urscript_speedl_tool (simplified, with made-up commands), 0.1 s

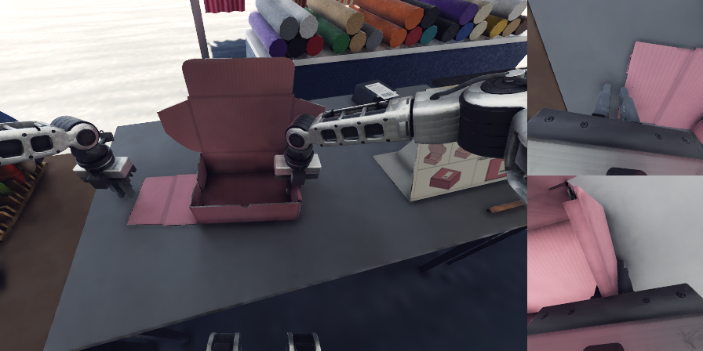R 83 496 363, 0 100 0, 100 0 5, 9. L -385 483 341, 0 100 0, 100 0 -2, 16. Base. Head 0 50. Camera 516, 0 77 64, 100 0 0

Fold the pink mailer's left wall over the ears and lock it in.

right: speedl(in_tool([0.000, 0.000, 0.000, 0.00, 0.00, 0.00]), a=5)
right: rq_move(238)
left: speedl(in_tool([0.000, 0.000, 0.000, 0.00, 0.00, 0.00]), a=5)
left: rq_move(226)
set_base([0.000, 0.000, 0.00])
set_head([0.00, 0.00])
